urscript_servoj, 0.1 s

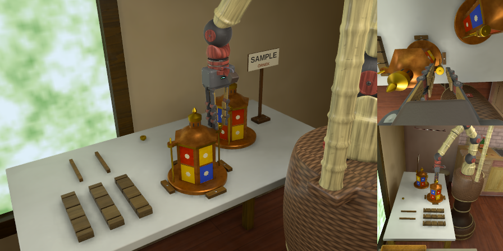R joints -21 -1 37 110 0 34 22, 431 153 968, 0 0 -100, -1 -100 0, 32. Torso joints 254. Base. Camera -402 743 1444, 78 -45 -43, -52 -86 -5
servoj([-0.3659, -0.0261, 0.6495, 1.9227, -0.0067, 0.5899, 0.3840])
rq_move(193)
set_torso([0.254])
set_base([0.000, 0.000, 0.0000])

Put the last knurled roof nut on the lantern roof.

servoj([-0.3666, -0.0325, 0.6446, 1.9251, -0.0066, 0.5988, 0.3821])
set_base([0.000, 0.000, -0.0001])
